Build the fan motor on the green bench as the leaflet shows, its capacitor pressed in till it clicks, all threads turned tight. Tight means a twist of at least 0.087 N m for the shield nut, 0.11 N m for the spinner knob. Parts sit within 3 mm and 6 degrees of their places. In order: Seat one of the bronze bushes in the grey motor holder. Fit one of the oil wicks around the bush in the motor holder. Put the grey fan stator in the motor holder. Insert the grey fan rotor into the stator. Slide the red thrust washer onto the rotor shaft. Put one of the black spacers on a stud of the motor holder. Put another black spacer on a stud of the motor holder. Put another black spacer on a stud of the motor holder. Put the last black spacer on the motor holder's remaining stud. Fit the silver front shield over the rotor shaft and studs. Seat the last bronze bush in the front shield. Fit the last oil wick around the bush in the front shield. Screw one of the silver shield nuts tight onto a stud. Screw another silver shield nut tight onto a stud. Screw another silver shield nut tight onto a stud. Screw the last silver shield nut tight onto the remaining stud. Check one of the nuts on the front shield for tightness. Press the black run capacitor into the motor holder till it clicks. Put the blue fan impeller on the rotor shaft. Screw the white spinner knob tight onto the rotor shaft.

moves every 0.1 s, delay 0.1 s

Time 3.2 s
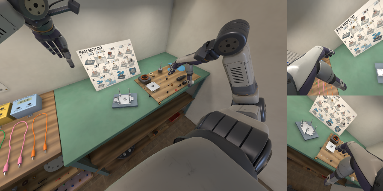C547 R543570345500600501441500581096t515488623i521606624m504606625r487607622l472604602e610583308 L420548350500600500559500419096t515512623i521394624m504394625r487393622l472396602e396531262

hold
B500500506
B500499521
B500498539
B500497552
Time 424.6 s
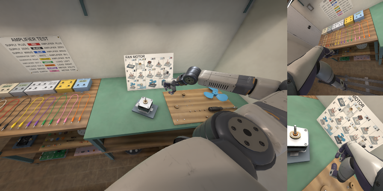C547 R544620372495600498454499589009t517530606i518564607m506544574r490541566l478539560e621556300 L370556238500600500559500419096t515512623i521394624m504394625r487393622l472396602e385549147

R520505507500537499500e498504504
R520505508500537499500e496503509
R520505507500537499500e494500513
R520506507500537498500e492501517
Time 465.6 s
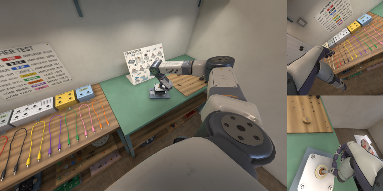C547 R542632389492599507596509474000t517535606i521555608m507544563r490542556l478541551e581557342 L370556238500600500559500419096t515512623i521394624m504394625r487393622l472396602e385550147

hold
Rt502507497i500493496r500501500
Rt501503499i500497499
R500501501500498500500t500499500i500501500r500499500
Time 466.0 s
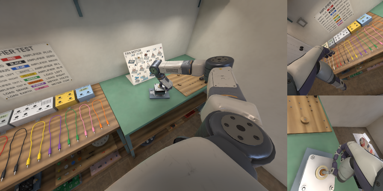C547 R542632389492599507596509473000t517535606i521555608m507544563r490542556l478542551e581557343 L370556238500600500559500419096t515512623i521394624m504394625r487393622l472396602e385550147

R501501501501483499500t500496501i500503500r500499500
R501500501502465498500e514495493
R501499501504448496500t500497500
R501498501505439496500t500500499i500503500m500500502r500500501l500499501
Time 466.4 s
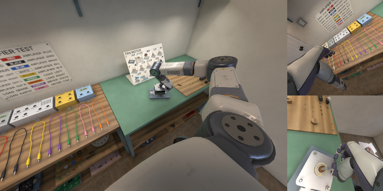C547 R543632389492599507600508501005t517531607i521558608m507544563r490541556l478542551e583556341 L370556238500600500559500419096t515512623i521394624m504394625r487393622l472396602e385550147

R501499501505434496500t500502499i499503500m500499506r500500504
R501499501505432496500t500502500i498502500m500498507r500501505l500498505
R501500502506432496500m500499507r500499506l500499504
R500501501506432496500m500500506r500499503l501498504
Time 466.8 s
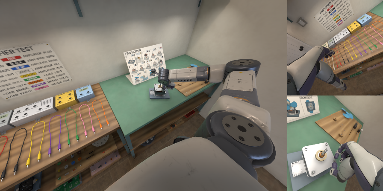C547 R543631390492599506565500576004t517533606i519560608m507543569r490542560l478540554e597555332 L370556238500600500559500419096t515512623i521394624m504394625r487393622l472396602e385550147

R500501501506436496500i499500500r500500502l501500504
R500501501505440496500r500500502l501500504
R500500502505454498500
R500500502503474499500r500500502
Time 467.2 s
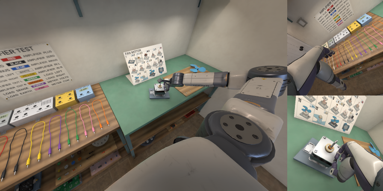C547 R542632390493600506489493599004t517533606i518560608m507543574r490541564l479539559e610554318 L370556238500600500559500419096t515512623i521394624m504394625r487393622l472396602e385550147

Rr500500502
R500500500500499501500
hold
hold
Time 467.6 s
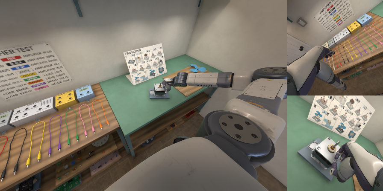C547 R542632391492599507475491596004t517533606i518560608m507543574r490541566l479539560e612553315 L370556238500600500559500419096t515512623i521394624m504394625r487393622l472396602e385550147

Rt500505500i500495500
hold
Rt500502500i501495500
R500500501500502500500t500498500i500495500
